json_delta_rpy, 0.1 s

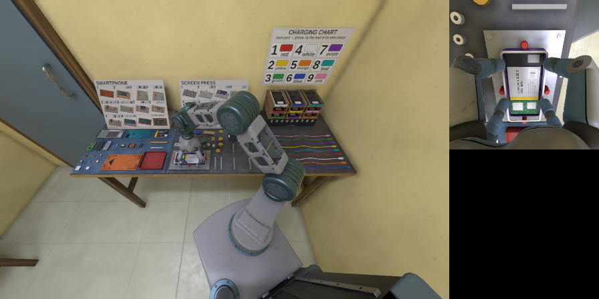R 515 68 47, 0 0 -100, -32 95 1, 92, tips 0 -55 157, 56 0 157, 0 56 157, -55 0 157. Base. Head -27 52. Camera 7 129 717, 55 -28 -79, -45 -89 0

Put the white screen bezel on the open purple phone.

{"arm": {"position": {"x": 0.9, "y": 0.0, "z": -2.3}, "grip": 0.48}}
